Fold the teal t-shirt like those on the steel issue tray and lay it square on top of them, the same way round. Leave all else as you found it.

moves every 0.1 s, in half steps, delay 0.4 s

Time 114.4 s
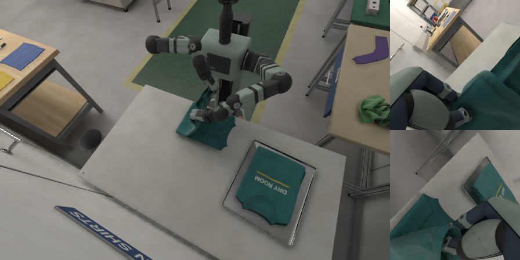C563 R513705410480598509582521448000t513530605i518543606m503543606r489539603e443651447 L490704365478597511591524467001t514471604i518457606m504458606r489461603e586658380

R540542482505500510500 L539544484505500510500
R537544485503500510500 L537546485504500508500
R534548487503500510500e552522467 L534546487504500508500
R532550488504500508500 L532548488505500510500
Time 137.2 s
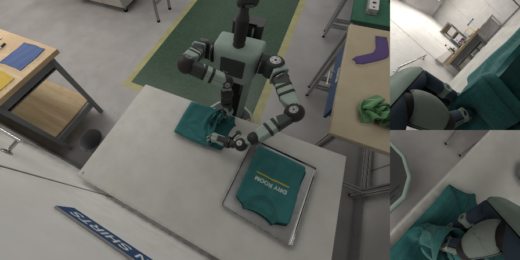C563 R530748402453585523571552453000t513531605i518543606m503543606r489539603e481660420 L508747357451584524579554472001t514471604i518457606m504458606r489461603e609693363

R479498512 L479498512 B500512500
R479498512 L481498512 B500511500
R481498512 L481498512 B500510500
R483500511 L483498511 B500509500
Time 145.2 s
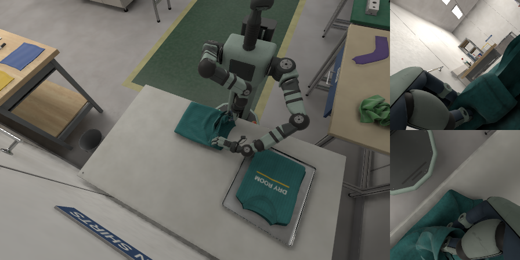C563 R537751399433567533555574461000t513530605i518543606m503543606r489539603e507660411 L515750354437571531568570478001t514471604i518457606m504458607r489461603e618705359

hold
hold
hold
hold
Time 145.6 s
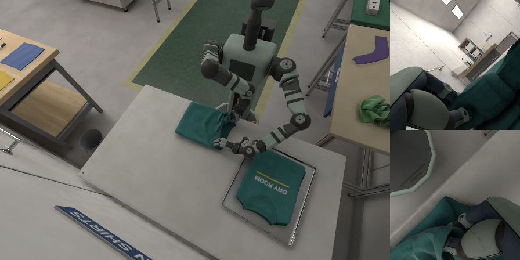C563 R540751398433567533555574461000t513530605i518543606m503543606r489539603e509661411 L517751353437571531568570478001t514471604i518457606m504458607r489461603e620705359

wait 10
R501496503t505539477i497476487m501489493r500500499 L501498503t504464480i497523487m501513492r500500499
R502494501t503524488i499489495m501498497r500507500 L502496501t501478490i499511495m500503496r500493500
R502494501t501501497i500508500m500511499r498518502 L504496501t499499498i500493499m500490498r498482502
R504496501t500488499i499516500m499516500r499520501 L504496501t499511500i499484499m500487499r499480501
Rt500486500i498518500m499515500r501514499 Lt498513500i499483499m500484499r501487500
R499498502t499486501i499512499 L499498502t499512501i499486500r502494498
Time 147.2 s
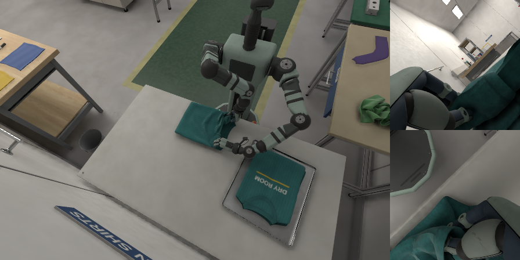C563 R540751398433567533555574461000t513530605i518543606m504543605r489539603e509661411 L517751352437571531568570478001t514471604i518457606m503458607r489461603e620705359

Rt500495500i500504499m500503500 Lt500504501i500495501m500495500
Rt500499500 Li500500501
Ri500499500m500499500 Lt500499500i500502500m500501500
hold
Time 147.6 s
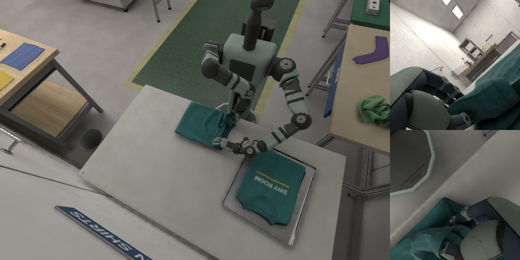C563 R540750398433567533555574461026t513521604i518559606m503559605r489560603e510660411 L517750352437571531568570478026t513480604i518442605m503442605r489441603e620704359

hold
R507496498 L506496500
R517492495497500497500 L514494496501502498500
R529486489494500492500 L527490490499502497500
R537478485494500487500 L535486485496500494500
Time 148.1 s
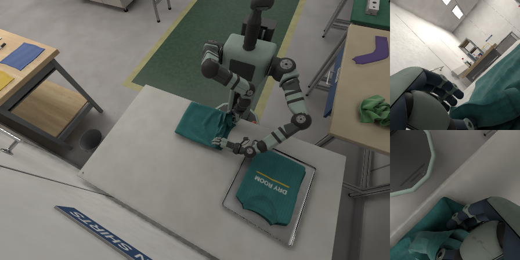C563 R540750398433567533555574461029t513518604i518560605m503560605r489561602e510660411 L517750352437571531568570478029t513482604i518440605m503440605r490440602e620704359

R529470489490500480500e475494504 L532476486494500487500
R517462495488500475500e446490509 L522464491491500482500
R504460499487500472500e435488515 L512456496490500480500
R500460500486500474500e435490517 L509454499490500480500
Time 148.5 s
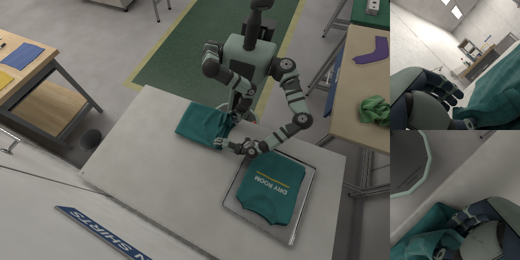C563 R545748396436570531558571459029t513518604i518560605m503560605r489561602e512659411 L522749350438572531569569477029t513482604i518440605m503440605r490440602e624701359

R501462503487500476500 L509456499490500480500
R504468501490500480500 L509462499491500482500
R504478501495500485500 L506474500494500487500
R501488503497500490500 L503484499496500492500
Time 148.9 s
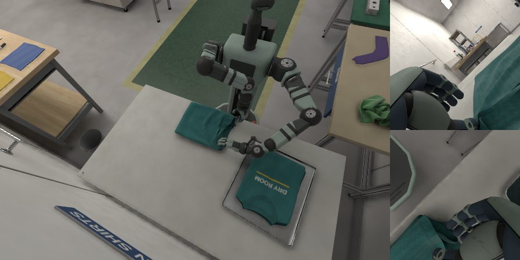C563 R549741394450583524569555454029t513518604i518560605m503560605r489561602e499656414 L527742348448581526577558474029t513482604i518440605m503440605r490440602e627689359

R499494502
hold
L499498504
hold
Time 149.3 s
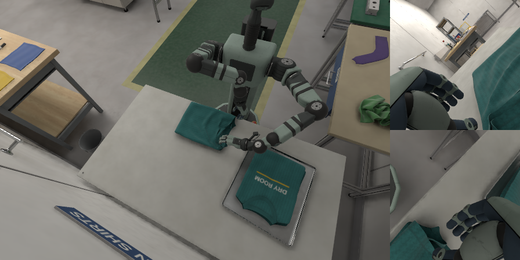C563 R550735394462590518576542451029t513518604i518560605m503560605r489561602e491656417 L529735347457588521583548471029t513482604i518440605m503440605r490440602e628681359

Lt500502500i500498500m500498500r500498500
L496498505497502497500t500505500i500494500m500495500r500494500
L494498506496502492500t500509500i500491500m500491500r500491500
L488498509494500487500t500511500i500489500m500490500r500489500
L485498512491500482500t500512500i500489500m500489500r500489500
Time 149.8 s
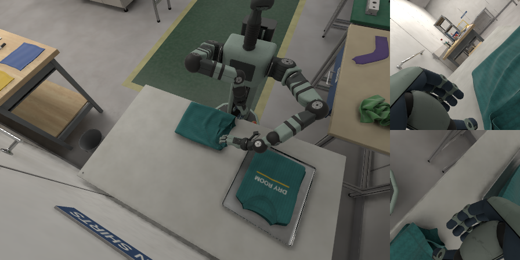C563 R550735393462591518576541450029t513518604i518560605m503560605r489561602e491656417 L529735346458588521583547471029t513482604i518440605m503440605r490440602e627681359

L480498516489502477500t500511500i500489500m500489500r500489500e465472498
L477496517486502474500t500509500i500492500m500491500r500492500
L475496517486502474500i500495500
L477498517487502472500
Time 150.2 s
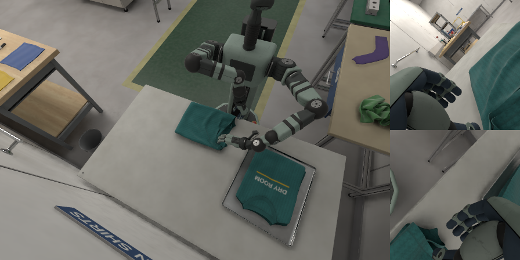C563 R550735393462591518576541450029t513518604i518560605m503560605r489561602e491656417 L527735347463591519586542469046t512490604i518431605m503431605r490431602e625678359

L478498515487502472500
L478498515487502472500
L477500517486502474500
L477502517484502473500
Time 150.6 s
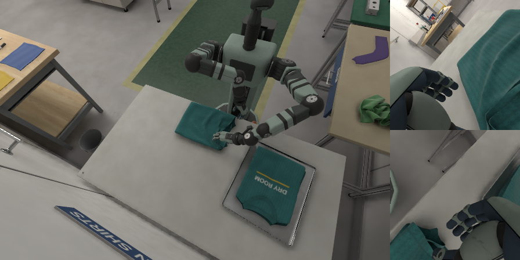C563 R550735393462591518576541450029t513518604i518560605m503560605r489561602e491656417 L523735350483598510591520465070t512502605i518419606m503420605r489419602e613668360

L480508516487502472500
L480516514489500471500
L481520512489500471500
L481522512488500473500
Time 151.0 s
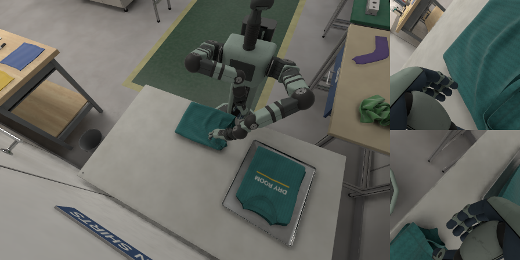C563 R550735393462591518576542450029t513518604i518560605m503560605r489561602e491656417 L519735353503600499593497462071t512502605i518419605m503419605r489419602e599660364

L483526513488500473500
L485530514488500475500
L490540509491500482500
L496546505
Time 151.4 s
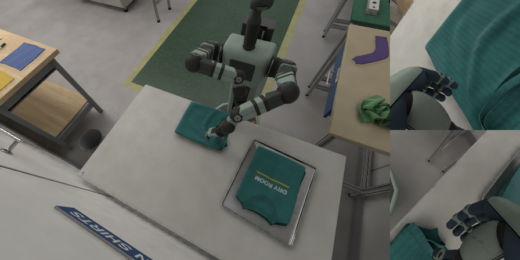C563 R550735393462591518576541450029t513518604i518560605m503560605r489561602e491656417 L515738355522597491590476463071t512502605i518419605m503419605r489419602e587657368

L499540502
L502526501
L501512503
hold
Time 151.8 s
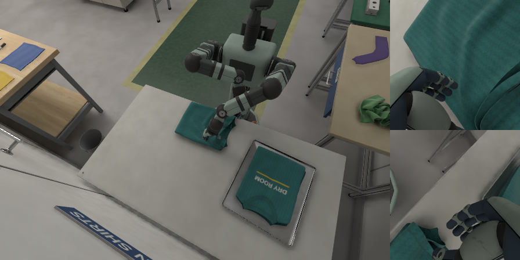C563 R550735394462591518576541450029t513518604i518560605m503560605r489561602e491656417 L513745357539591484584458466071t512502605i518419605m503419605r489419602e573659374

hold
hold
L502498501
hold
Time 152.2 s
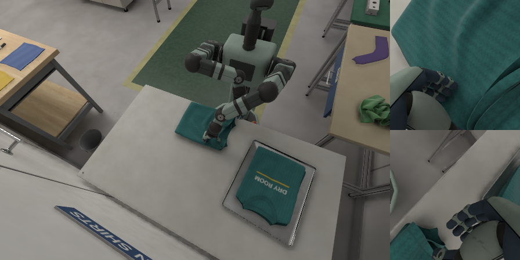C563 R550735393462591518576541450029t513518604i518560605m503560605r489561602e491656417 L512751357539591484584458466071t512502605i518419605m503419605r489419602e571663374

L504498501
L504500499
hold
hold
L501498503
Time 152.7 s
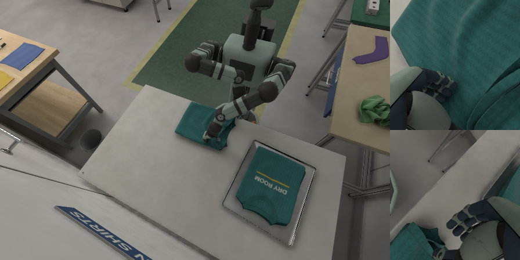C563 R550735393462591518576541450029t513518604i518560605m503560605r489561602e491656417 L513751357539591484584458466071t512502605i518419605m503419605r489419602e571663373

hold
L504498499
L512498496
L522500493
L529500489
L534498487e527502484
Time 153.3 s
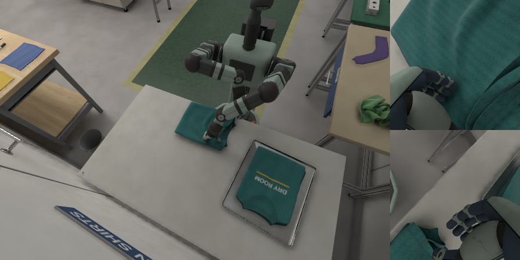C563 R550735393462591518576541450029t513518604i518560605m503560605r489561602e491656417 L513751356539591484584458466071t512502605i518419605m503419605r489419602e571663373

L535498485
L535500485
L535500485
L534500487
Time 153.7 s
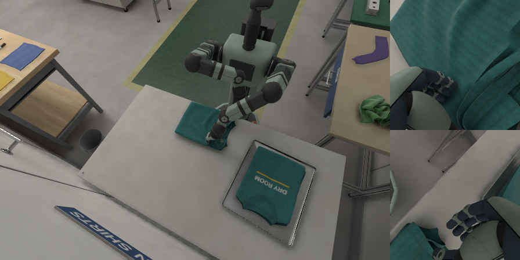C563 R550735394463591518576541450029t513518604i518560605m503560605r489561602e491656417 L519751353539591484584458466071t512502605i518419605m503419605r489419602e576662371

L535498485
L532500486
L524500492
L514498496
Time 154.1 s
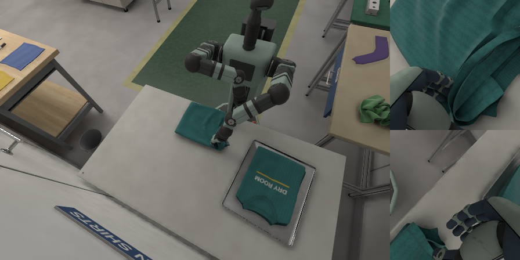C563 R550735393462591518576541450029t513518604i518560605m503560605r489561602e491656417 L526752350539591484584458466071t512502605i518419605m503419605r489419602e582661368

hold
L502498501
hold
hold
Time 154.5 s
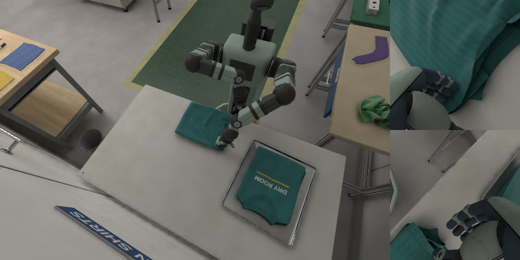C563 R550735393462591518576541450029t513518604i518560605m503560605r489561602e491656417 L531752347539591484584458466071t512502605i518419605m503419605r489419602e586660367

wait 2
L499504502
L499510502
L501512503
L501512504
hold
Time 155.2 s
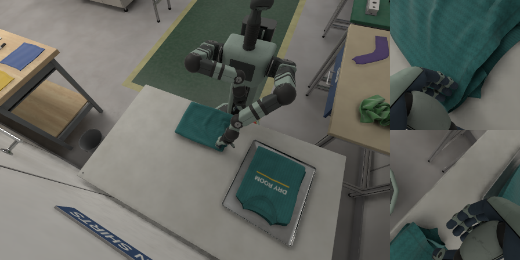C563 R550735393462591518576541450029t513518604i518560605m503560605r489561602e491656417 L532752347539591484584458466071t512502605i518419605m503419605r489419602e586660367

hold
hold
R497498501496502499500t500496500i500504500m500504500r500504500 L499496502t500497500i500502500m500504500r500503500
R496496501495506496500t500493500i500508500m500508500r500507500 L499492502t500493500i500506500m500507500r500506500
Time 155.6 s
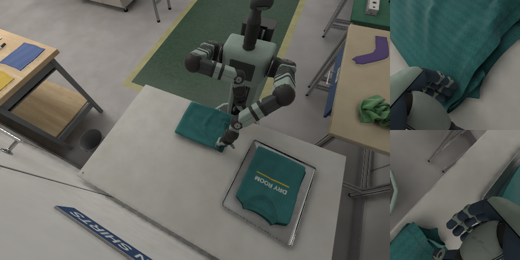C563 R550735393462591518576541450029t513518604i518560605m503560605r489561602e491656417 L532754347539591484584458466071t512502605i518419605m503419605r489419602e586661367

R491494501492514493500t500491500i500509500m500509500r500509500 L501484503t500490500i500509500m500505500r500509500
R487492502489520490500 L501474503t500496500i500504500m500505500r500504500
R482490502488524487500 L499468502500498500500t500496500i500504500m500505500r500505500
R480490502486526485500 L499464502t500497500i500501500m500501500r500504500
R481490500484528484500 L500466500500498500500t501484499i500509500m500503500r500504500
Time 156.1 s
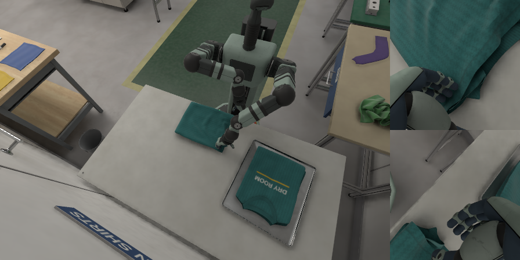C563 R549735393464592517576539448036t513515604i518564605m503564605r489564602e489656418 L532754347539591484584458466065t512499605i518422606m503423605r489422602e586661367

R481490500483528483500 L500466500500496500500t500499500i500501500r500501500
R481490500482528485500 L502470501t500494500i500504500m500504500
R481490500484528486500 L502472501500498500500t500506500i500498500m500501500r500499500
R481490500484528484500e468510518 L501476498499494497500t500504500
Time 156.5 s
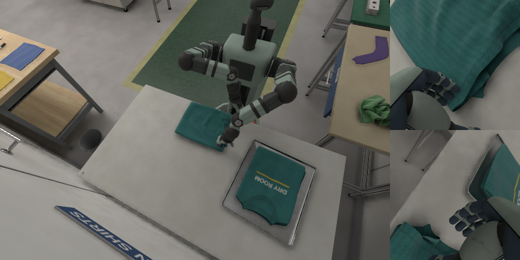C563 R546733393476596514569527432048t513509604i518570605m503570605r489570602e481656422 L532748347539591484584458467052t512493605i518428606m503428605r490429602e587657368

R480490502484528484500e471510517 L501480496499492496500
R480490502484528486500e478506515 L499484496499490496500
R481492500486528487500e485500514 L499488496499488496500
R484494498496530488500e495494509 L501492496499488496500
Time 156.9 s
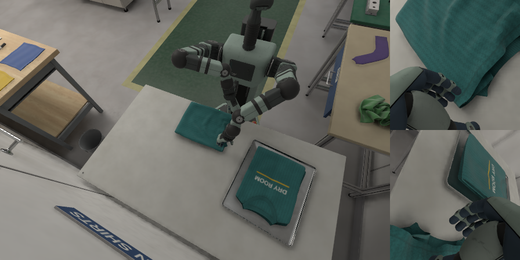C563 R542731392491600504552508415048t513509604i518570605m503570605r489570602e472657428 L532740347540591485585458469044t513488605i518431606m503431605r490430602e588653370

R484496497505530491500e503492503 L502494494499488496500
R484500497513530494500 L502496494499490496500
R484500497515532493500 L503494492499490496500
R484500497517532493500 L503494492499488496500
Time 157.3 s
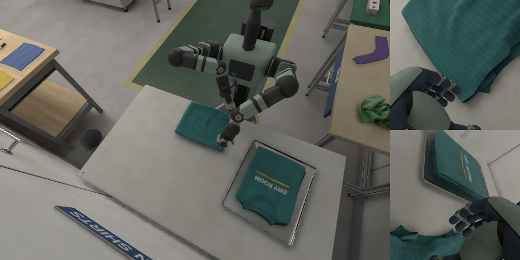C563 R538729391501600494536494407048t513509604i518570605m503570605r489570602e469657430 L532738346543589488586455475048t513491605i518430606m503431605r490430602e587652371

R484500497517530493500 L502494494499488496500
R484502497517530493500 L502494494499488496500
R484502497517530493500 L502494494499488496500
R484500497517530493500 L502494494499490496500
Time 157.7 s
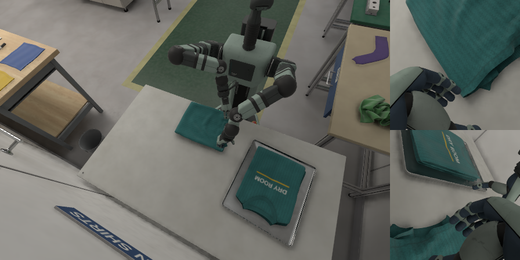C563 R534729390508600502510502400048t513509604i518570605m503570605r489570602e471654431 L532736344547588492586452483048t513491605i518430606m503431605r490430602e585653372

R482500496515532493500 L502494494499490496500
R482502496515532493500e507488505 L502494494499488496500
R482502498517530493500 L502494494499488496500
R484500498517530493500 L502494494499490496500
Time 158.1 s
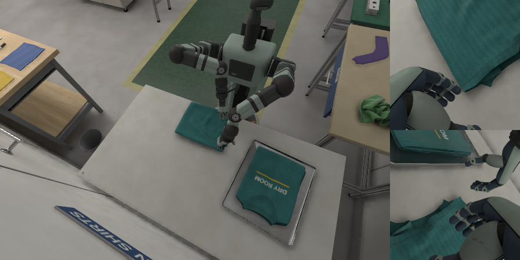C563 R531729390514598512490513401048t513509604i518570605m503570605r489570602e471653431 L532735342550586496586449491048t513491605i518430606m503431605r490430602e583653372

R484500497517532493500 L502494494499488496500
R482502496517530493500e503498499 L503494492499488496500
R484502497515530493500e505490504 L502494494499490496500
R484500498515530495500 L502494494499490496500
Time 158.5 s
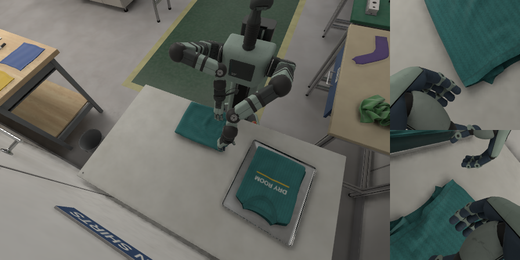C563 R527730389523595520468527409048t513509604i518570605m503570605r489570602e472651432 L532734341553585500585447498048t513491605i518430606m503431605r490430602e581653373

R484502498517530493500 L504494495499488496500
R484502498517532493500 L502496494499488496500
R482502498517532493500e501502498 L502496494499488496500
R482502498515530493500e504494501 L502494494499488496500
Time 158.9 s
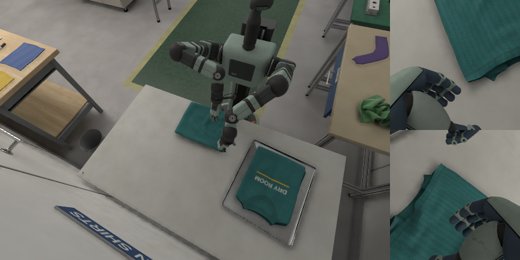C563 R524730388534591525450540423048t513509604i518570605m503570605r489570602e472650432 L533733339556583505583444505048t513491605i518430606m503431605r490430602e578654374

R484500497515530493500 L503494492499490496500
R485500499515528495500 L504494495499490497500
R487502500512524496500 L503496497499492497500
R492502499510516497500 L503496497501494498500
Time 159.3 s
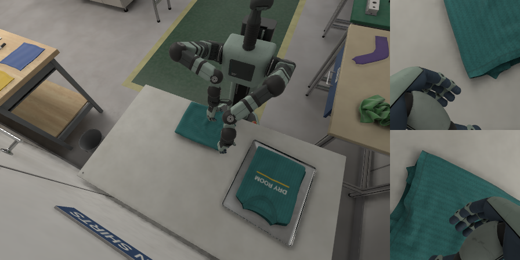C563 R520731387546585527435553445048t513509604i518570605m503570605r489570602e472650432 L533732337558581510579441513048t513491605i518430606m503431605r490430602e575656375

R496500501505510498500 L502498501501496498500
R499500502503504499500 L502498501
hold
hold
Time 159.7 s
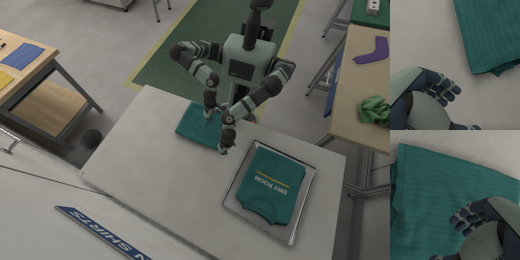C563 R517731386555580525429560464048t513509604i518570605m503570605r489570602e472651432 L533731336559579514577439519048t513491605i518430606m503431605r490430602e573657376

hold
hold
R502498501 L502500505
R504498501
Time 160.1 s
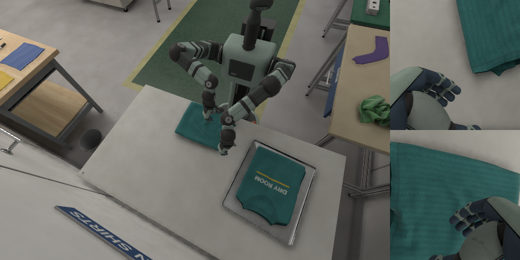C563 R516731386556579525428562467048t513509604i518570605m503570605r489570602e472652432 L533731336560579515576438520048t513491605i518430606m503431605r490430602e572657376

hold
hold
hold
B500500497
B501501490
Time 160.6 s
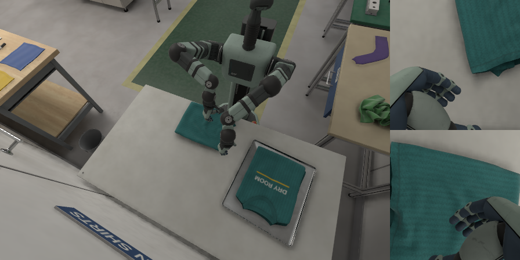C563 R517731386556579525428562467048t513509604i518570605m503570605r489570602e472652431 L533731336560579515576438519048t513491605i518430606m503431605r490430602e573657376

B502502478
B503504466
B504505456
B505505447
B506506439
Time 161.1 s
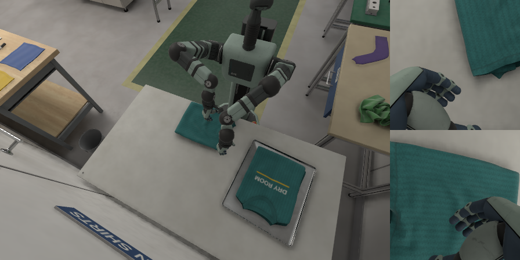C563 R515731387557579524428562469048t513509604i518570605m503570605r489570602e472652432 L531731336560579514577439518048t513491605i518430606m503431605r490430602e571657376

B506507432
B507507427
B507507424
B507507422
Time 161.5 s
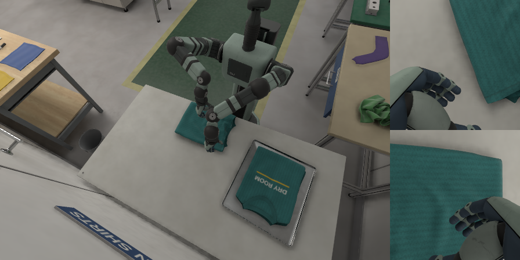C563 R505731393559579516424562479048t513509604i518570605m503570605r489570602e468652443 L513731341561579505579439507048t513491605i518430606m503431605r490430602e560657374

B507508422
B507508424
B507507428
B507506434
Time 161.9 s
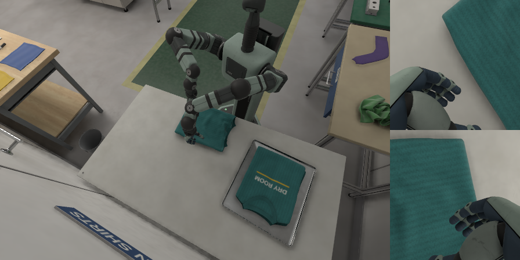C563 R489731407562579501421562499048t513509604i518570605m503570605r489570602e466652467 L484731355561579489578438487048t513491605i518430606m503431605r490430602e536657375

B506506441
B504505450
B503504459
B503503470
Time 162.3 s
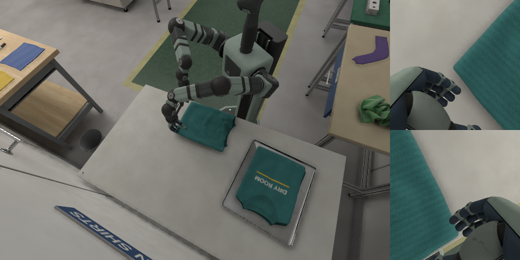C563 R478731423560579487423562516048t513509604i518570605m503570605r489570602e469652485 L462731372557579476573438470048t513491605i518430606m503431605r490430602e517657381

B502502481
R501500498
hold
hold
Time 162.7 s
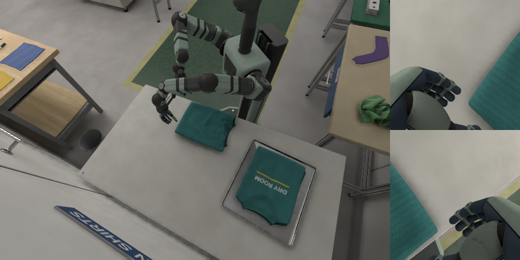C563 R474731433558579479426562526048t513509604i518570605m503570605r489570602e473651496 L451731385553579469568438461048t513491605i518430606m503431605r490430602e507657386

hold
hold
L502500501
hold
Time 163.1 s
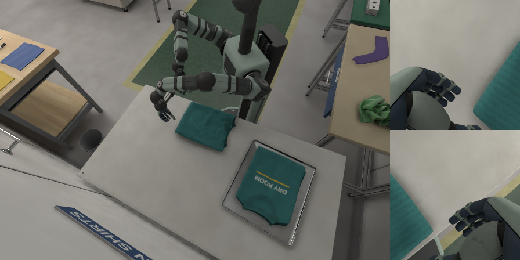C563 R473731433558579479426562527048t513509604i518570605m503570605r489570602e473652497 L450731386553579469568438460048t513491605i518430606m503431605r490430602e506657387

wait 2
R504504499 L504504499
R505510498501500503500 L505510498501500503500
R506520496501502504500 L508518496503498503500
R506528494502502505500 L511528493502498505500
R509536493502502505500 L512536489502498505500
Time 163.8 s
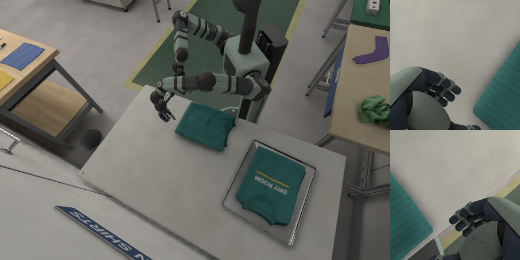C563 R473732433558579479426562527048t513509604i518570605m503570605r489570602e473652497 L450731386553579469568438460048t513491605i518430606m503431605r490430602e506657386

R510542491502502507500 L513540488504498506500
R512544491504502508500 L514542490504498508500
R512542489504502508500 L514542490504498508500
R510542489502504507500 L514540490504498508500
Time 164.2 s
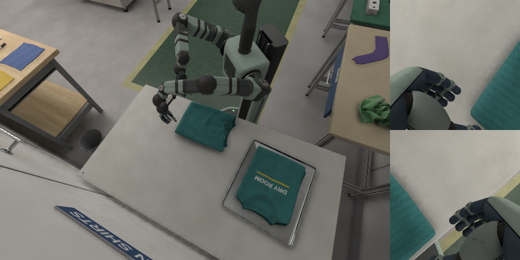C563 R474738432555581479424559529048t513509604i518570605m503570605r489570602e472654493 L451738384551581471570441460048t513491605i518430606m503431605r490430602e506658381

R509544493502504507500 L513540492504498506500
R509538493502502507500 L511538493502498505500
R508532494502502507500 L509532493502498505500
R506522496 L508522494502498505500
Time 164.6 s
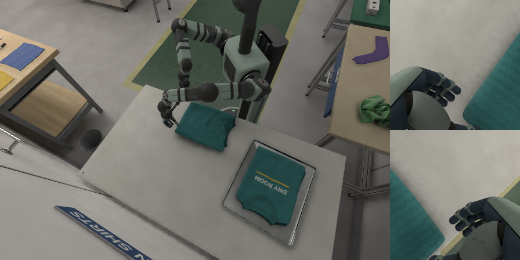C563 R476747429550584480422554532048t513509604i518570605m503570605r489570602e471658487 L453747382547584474574446459048t513491605i518430606m503431605r490430602e508661372

R505514498501500503500 L505512498
L502504501
L502500501
hold
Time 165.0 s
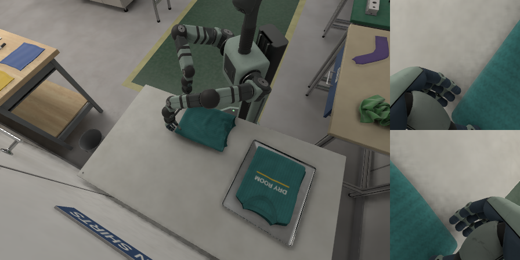C563 R477755428547586480421551534048t513509604i518570605m503570605r489570602e471662482 L455755380544586476576450459048t513491605i518430606m503431605r490430602e509664367

hold
hold
hold
hold
hold
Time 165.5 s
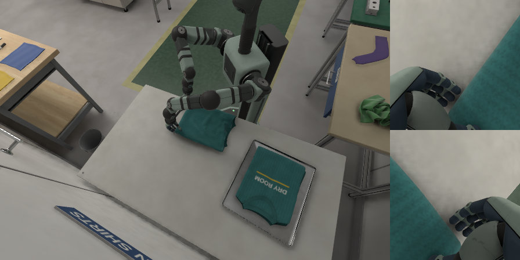C563 R477756428546587481420550534048t513509604i518570605m503570605r489570602e471662481 L455755380544587476576450459048t513491605i518430606m503431605r490430602e509664367

L501498503
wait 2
L502498501
R502502501 L502500501
R502504501 L502502501
R502506501 L502504501
R501506503 L502506501
R501504503
hold
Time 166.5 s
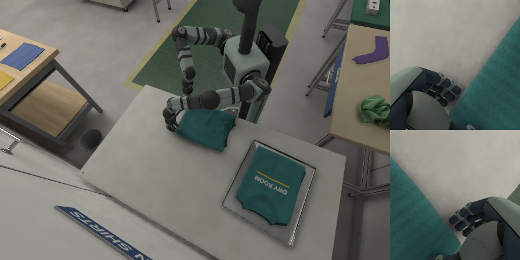C563 R477756428546587481420550534048t513509604i518570605m503570605r489570602e471662481 L455755380544587476576450459048t513491605i518430606m503431605r490430602e509664367

hold
hold
hold
hold
